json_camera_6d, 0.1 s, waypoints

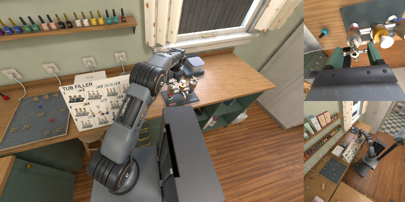R 137 -132 805, 1 62 78, 96 -23 17, 65. Base. Head -95 52. Camera 739, 0 -62 -79
{"arm": {"position": [0.137, -0.132, 0.805], "rotation": [-0.287, -0.749, 0.598, 0.958, -0.228, 0.174], "gripper": 0.065}, "base": [0.000, 0.000, 0.000], "head": [-1.657, 0.906]}

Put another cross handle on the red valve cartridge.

{"arm": {"position": [0.138, -0.125, 0.813], "rotation": [-0.278, -0.756, 0.593, 0.961, -0.223, 0.167], "gripper": 0.055}, "base": [0.000, 0.000, 0.001], "head": [-1.654, 0.907]}
